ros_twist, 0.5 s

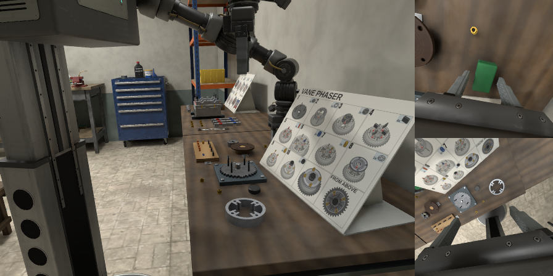R 457 10 339, 0 0 -100, 0 -100 0, 110. L 590 385 36, -1 0 -100, 96 29 0, 62. Base. Camera 493 -627 352, -19 94 -27, 98 19 -3

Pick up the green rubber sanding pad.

right_twist: {linear: {x: 0.000, y: 0.000, z: 0.000}, angular: {x: 0.00, y: 0.00, z: 0.00}}
right_gripper: {position: 0.110}
left_twist: {linear: {x: 0.000, y: -0.001, z: 0.000}, angular: {x: 0.00, y: 0.00, z: 0.01}}
left_gripper: {position: 0.022}
cmd_vel: {linear: {x: 0.000, y: 0.000}, angular: {z: 0.000}}
